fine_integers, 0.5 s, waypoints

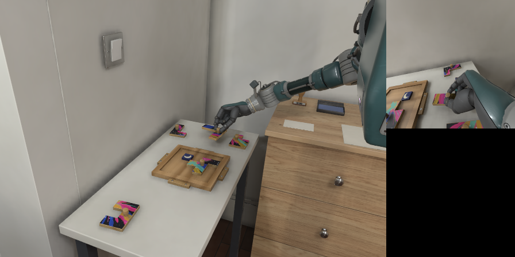R 479 -468 56, 25 70 -67, 94 -34 0, 2, tips 15 35 124, 16 60 125, 6 44 69, -9 40 61, -21 39 55. Base. Camera 167 529 550, 35 -83 -43, -92 -40 3
47900,-46815,5618,-20538,-14406,-9105,164,1530,3513,12410,1589,5966,12521,618,4389,6931,-949,3975,6067,-2069,3923,5468,0,0,0

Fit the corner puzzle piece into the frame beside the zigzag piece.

47380,-40810,7917,-23557,-10799,-10532,0,1624,4574,12112,1782,4868,12128,624,4401,6408,-947,4071,5689,-2119,4077,5112,-3,11,-2
